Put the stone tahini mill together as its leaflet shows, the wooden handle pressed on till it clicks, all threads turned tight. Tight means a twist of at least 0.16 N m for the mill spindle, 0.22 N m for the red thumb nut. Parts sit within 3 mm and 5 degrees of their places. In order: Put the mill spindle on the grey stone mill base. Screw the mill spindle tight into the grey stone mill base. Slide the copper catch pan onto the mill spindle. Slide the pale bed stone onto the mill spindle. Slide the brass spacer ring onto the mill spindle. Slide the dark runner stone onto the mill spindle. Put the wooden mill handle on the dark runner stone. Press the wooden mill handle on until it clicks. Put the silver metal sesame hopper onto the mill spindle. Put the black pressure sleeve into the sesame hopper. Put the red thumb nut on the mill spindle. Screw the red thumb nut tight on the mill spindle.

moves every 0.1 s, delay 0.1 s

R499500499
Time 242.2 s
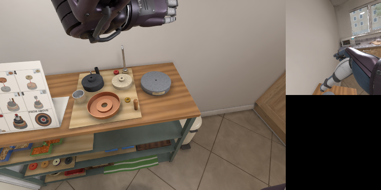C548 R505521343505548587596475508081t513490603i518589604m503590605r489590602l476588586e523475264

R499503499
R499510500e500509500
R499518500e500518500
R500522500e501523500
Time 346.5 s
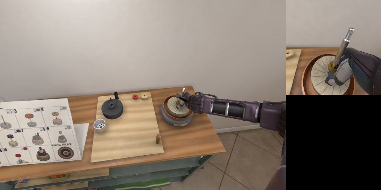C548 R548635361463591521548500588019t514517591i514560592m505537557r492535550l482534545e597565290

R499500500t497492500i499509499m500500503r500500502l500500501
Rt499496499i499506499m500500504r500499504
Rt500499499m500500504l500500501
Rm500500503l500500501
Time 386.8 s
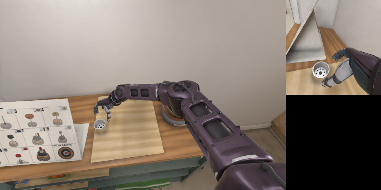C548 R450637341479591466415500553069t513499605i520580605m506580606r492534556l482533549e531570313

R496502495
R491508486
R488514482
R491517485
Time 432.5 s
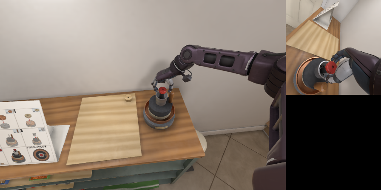C548 R523605356509600499401509504045t513511605i520568606m506568606r491534555l482534549e580545306

R499499498500455501500
R498499498500466501500t500505500i500495500m499495500l501499501e476502513
R499500498500479500500
R500499499501490499500t500505500i500494500m500494500
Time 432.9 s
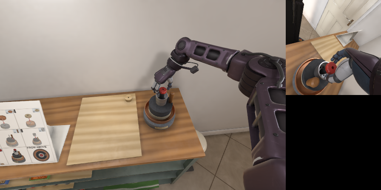C548 R523605355507600503411508456039t513514605i520565606m505565606r491534555l482533550e571547311

R500499499501496499500t500504500i500493500m500494500
Rt500504500i500494500m500494500
Rt500504500i500493500m500499500e499497501
Rt500503499i499497499m500498499
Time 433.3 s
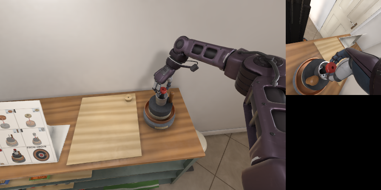C548 R524605356508600504412509452032t513516605i521560606m505561606r491534555l482533550e570547311

Rt500509498i499495498m500496498r500500499l500500499
Rt500512498i499494498m500493498r500500497l500500498
Rt500510499m500495499l501500498
R499499499500501500500l501500498
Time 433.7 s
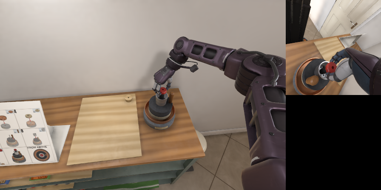C548 R524605356508600504412509453030t513517605i520560605m505560605r491534553l482533548e570547311

R499499499500509500500r500500498l501500498
R499499499500519500500t500509498m500495498r500500498
R499500499500534500500
R499500500500547500500i499495499r500500498l500500498e527485485
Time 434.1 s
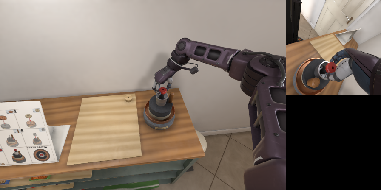C548 R523605356509600502403509477030t512517605i521559605m505561605r492534551l483533546e576546309

R499499500500554500500
R499499500501554500500t502511498i499494499m500494499r500500498l500500498
R499499500501548500500t502512497i499493498m499493498r500501498l500501498
R499499500500541501500e497468496
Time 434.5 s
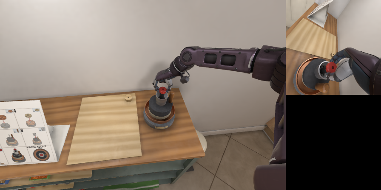C548 R523605356508600496413509548030t512518604i521559605m506561605r492534549l482533544e583536303

R499499499500538501500i498492498e492472499
R499500499500538500500t502510498i499494499m500494498r500501499l500501499e495487500
R499500499500539500500t502508499i499495499m500495499e502505500
R500499500500542500500r500501499e503520503
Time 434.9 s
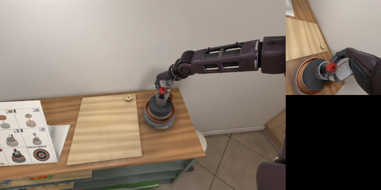C548 R523605356504600492449509586030t512518604i520559605m505561605r492535548l482535543e582530303

R500499500500548500500t502510498i499494499m500494499r500501499
R501499500500553499500t502512498i499493499m500493498
R500500499500555499500t501513497e473498515
R500500499500554500500e466493516
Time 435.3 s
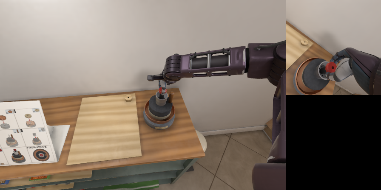C548 R523605356498600491518509598030t513518604i520559606m505560605r492536547l482535543e576534307

R500500498500552500500t501511498e458483515
R500500498500551499500t502512497e452476512
R500500498500552499500t501511498e447475509
R500499498500553499500t501510499i499494499m500495499e449482506
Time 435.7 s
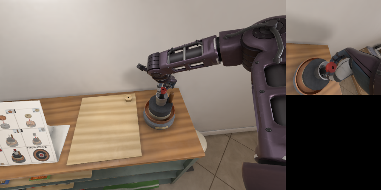C548 R524605356493600494579509560030t513518604i521559606m505560605r492536547l482535543e557525312

R500499498500554500500t501511498e453492505
R500499498500552500500t501513497i499493498m500494498e461500504
R499499498500542500500e469503503
R499500498500530500500t501509498i499496499m500496499e477502501
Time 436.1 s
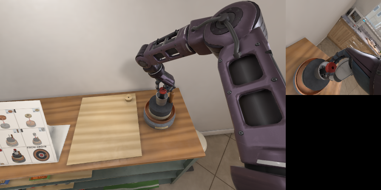C548 R524605356491600501599509494030t512517604i521558605m506560605r492536547l482535543e541524313

R499500498500516500500t501502500i500499500m500499500
R499499498t501498500i500502500m500502500
R499499498500499500500t501496500i500504500m500504500
R499500499500495500500t501494500i500509500m500507500r500500501l500500501
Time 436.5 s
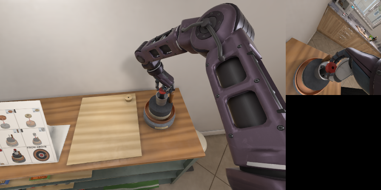C548 R524605356491600502598509480034t513515604i521561605m506562605r492536547l482535543e538524314

R499500499500488500500t500494500i499508500r500499503l500499502
R499499499500478500500t500497500i499505500l501498503
R499499499500462500500r500498505l501499504e518489496
R499499499500450500500r500500504l500499503
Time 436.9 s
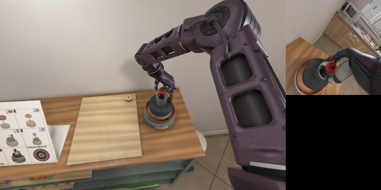C548 R524605356491600499599509512045t513510604i520568605m506568605r492535550l482533546e542521313

R499499498500444500500r500500503e539495495
R499499498500445500500r500500503l500500501e549506495
R498500499500448501500l500500501e555518494
R498500500500449501500e556524491
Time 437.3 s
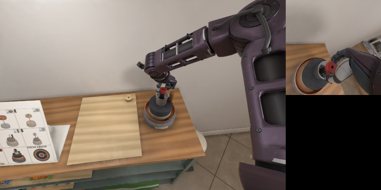C548 R524605356495600492562509578045t513510604i520568605m506568605r492534554l482533548e560522311

R498499500501447501500l500500501e558532487
R499499499501446500500r500500501l500500501e551528484
R500499499501444500500l501500502
R500499499500445500500
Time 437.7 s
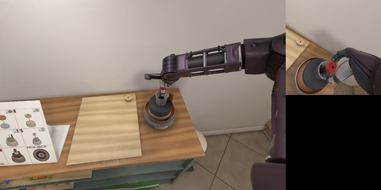C548 R523605356502600491490509599045t513510604i520568605m506568605r492534555l482533549e579532305

R499500499500450501500
R499500499500455501500
R499500500500459501500
R499499500500459501500e507524499
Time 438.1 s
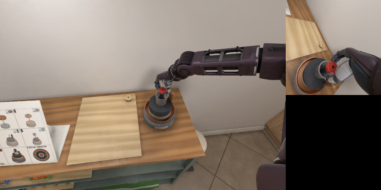C548 R523605356507600494431509572045t513510604i520568605m506568605r492534556l483533550e584535302

R499500499500457500500
R500500498500452500500
R499499498500447500500
R499500498500444500500
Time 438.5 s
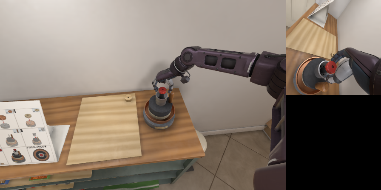C548 R524605356509600498401509514045t513510604i520568605m506568605r492534556l483533550e582545305

R498500498500443500500e466510519
R498500498500450500500e464498519
R499499498500461500500t500504500i500497500m499496500
R500499499500475500500t500505500i500495500m499495500
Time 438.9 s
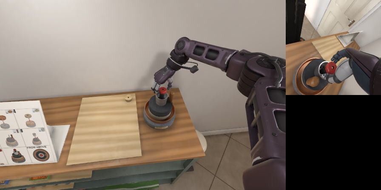C548 R524605355507600504415508448044t513511604i520568605m506567605r492534556l483533550e569547311

R500499499500487499500m500495500
R500499499501495499500t499504500i500495500m500495500e491488504
Rt499504500i500495500m500495500
Rt500504500i500495500m500495500
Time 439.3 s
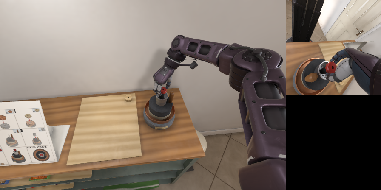C548 R524605356507600505422508438033t513516604i520561605m505562606r492534556l483533550e565544313

Rt500501500i500495500m500500499
Ri500499500m500498500
R499499499500504500500t500506499i500497499m500496499r500500499l500500499
R499499499500512500500t501510498i499496498m500493498r500500497l500500498
R499499499500523500500t501510498i499495499m500494498
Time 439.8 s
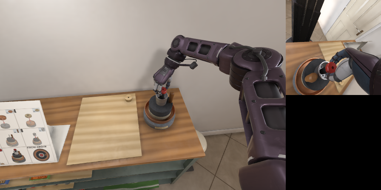C548 R524605356507600505420508441031t512517604i520559605m505561606r492534555l482533550e567544312

R499499499500538499500t501510498m500494498l500500498
R499499500501549499500t501511498i499494499m500493498r500500498l501500498e533486483
R499499499501553500500t501512498r500500498e529480483
R500500499501554501500t502513497i499493498m499492497r500500498l500500498
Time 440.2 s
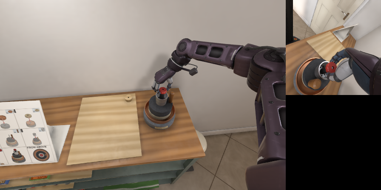C548 R523605356510600501401510493030t512518604i520559605m506561605r492534552l483533547e578538307

R499500500500551501500r500500498l500500498
R499499500500547500500r500500498
R499499499500540500500m500492498r500500498l500500498
R500499499500534500500e483468499
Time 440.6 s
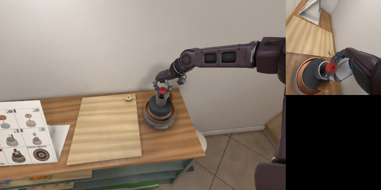C548 R523605356508600495415509553029t513518604i520559605m505560605r492534550l482533545e579529304

R500499498500531500500r499501498l500501499e489483500
R500500498500532500500e499499500
R500500499500539500500e507516502
R500499499500546500500e509529505
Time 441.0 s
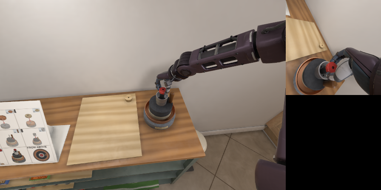C548 R523605356504600492453509588029t512518604i520559605m505561605r491535548l482534544e576522304

R500499500500551499500e503535509
R500499499500553499500r500501499l500501499
R500499499500555499500
R499500498500555499500e462492515
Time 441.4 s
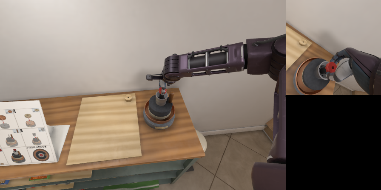C548 R523605356498600491522509597030t513518604i520559605m505561605r491535548l482534543e572532308

R499500498500555500500e451478513
R500499498500555499500e446476510
R500499498500555499500e449484507
R500499498499553499500e455493505
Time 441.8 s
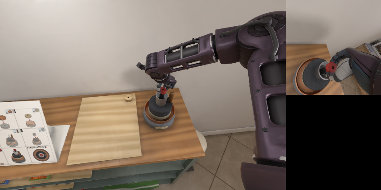C548 R523605356493600495584509554030t513518604i520559605m505560605r491536547l482535543e552524313

R499499498500544500500e466498503
R499499498500534500500t500510498i499495499m500494498e476502502
R499499498500518500500t500503500i500498500m500498500
Rt500499500i500501500m500501500
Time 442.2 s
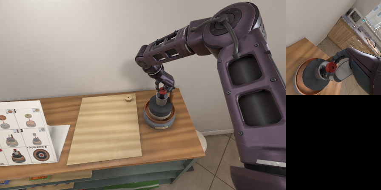C548 R524605356491600500600509499030t513518604i520559605m505561605r491536547l482535543e542524314

Rt501497500i500503500m500503500
R499499498500497500500t501495500i500505500m500505500
R499500499500490500500t500494500i500507500m500507500r500500503l500500502
R499500499500481500500t500496500m500504500r500499503l500499503
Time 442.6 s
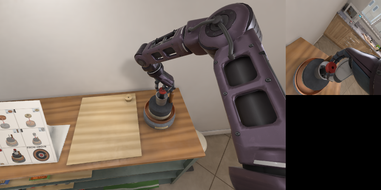C548 R524605356491600500600509501038t513514604i520563605m505565606r491536547l482535543e543524313

R499499499500466500500r500500504l501498505
R499499499500453500500r500500503l500499503
R499499498500447500500r500500503l500500503e536496494
R499499498500446500500l500500502e551511494
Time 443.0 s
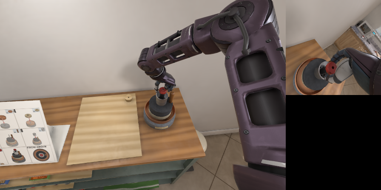C548 R524605356493600495585509551044t513511604i520567605m505568606r492535552l482533547e552520311

R499500499500446501500r500500502e558522492
R499500500500445501500e559530488
R499499499500445501500r500500501l500500501e552529485
R499499499501445501500e544524483
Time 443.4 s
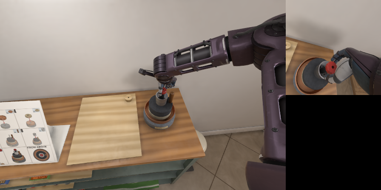C548 R523605356498600491525510596045t513511604i520568605m505568606r492535554l482533549e574530307

R499499499501447501500r500499501
R499500498500448500500
R499499499500452501500
R499499499500456501500
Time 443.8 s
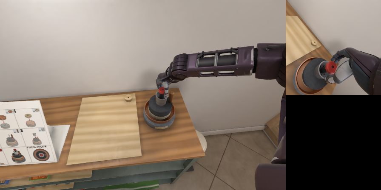C548 R523605356505600492452510587045t513511604i520568605m505568606r492534555l482533550e583534303

R499499500500457501500e504511499
R499500499500456500500
R499500499500455500500
R499500498500452500500
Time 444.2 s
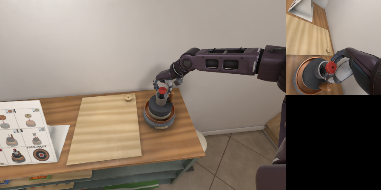C548 R523605356509600496410509543045t513511604i520568605m505568606r492534555l482533550e584540304

R499499498500448501500e480519514
R499499498500454501500
R498499499500464500500t500505500i500495500m500495500
R499500499500478500500
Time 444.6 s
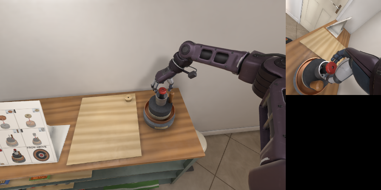C548 R523605356508600501403508479044t513511604i520567605m505568606r492534555l482533550e575547309

R500500499500489500500t500505500i500495500m500495500
R500500498501496499500t500504500i500495500m500495500
Rt500504500i500496500m500495500
Ri500495500m500497500
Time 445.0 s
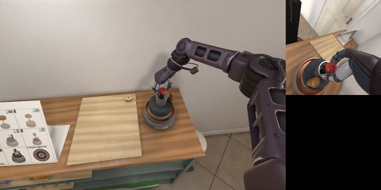C548 R523605356508600503407509464033t513516604i520561605m505562606r492534555l482533550e573548310

R499499499500500500500t500501500i500499500
Rt500507499i499498499m500496498r500500499
Rt501512498i499496499m500494498r500500497l501500498
R499500499500504500500t501514497i499494499m500493498
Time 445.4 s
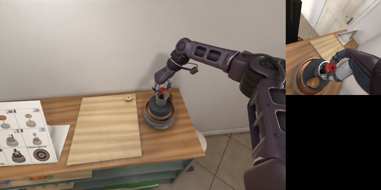C548 R523605356508600503407509464031t513517604i520560605m505560605r492534554l482533549e573548310

R499499499500512500500t501514497i499493499m500492498
R499499499500525499500r500500498l501500498
R499499499500541499500r500500498
R499499500501550500500r500500498l500500498e525480484
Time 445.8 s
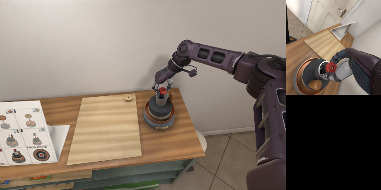C548 R523606356510600500401510497030t512518604i520560605m505560605r492534551l483533547e580546306

R499499499501551501500
R499499499500548501500r500500498l500500498
R499500500500545500500
R499500499500542500500e499483498
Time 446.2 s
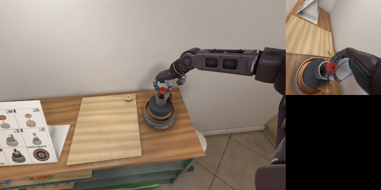C548 R523605356507600494421509561030t512518604i520560605m505560606r492534549l482533545e584536303

R499500499500543500500t502513497r500501498l500501499e501499499
R500500499500548500500e500512502
R500499500500555500500
R500500500500558500500
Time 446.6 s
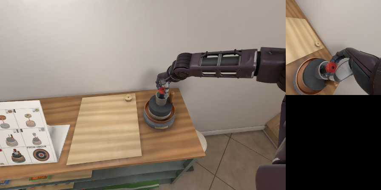C548 R523605356502600491475509597030t513518604i520560605m505560606r492535548l482534544e583537304

R500500499500558499500r500501499l500501499e471496517
R499500499500554499500e462485518
R499500499500551499500e456475516
R500500498499550499500e450471513
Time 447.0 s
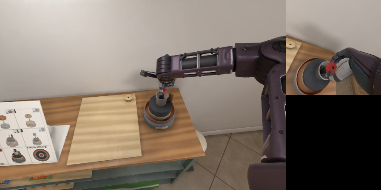C548 R523606356495600493550509586030t512518604i520560605m505560606r492535547l482535543e569532310

R500500498499552499500e446472510
R500500498499555499500e445479507
R500499498499554499500e450487504
R499499498499546499500
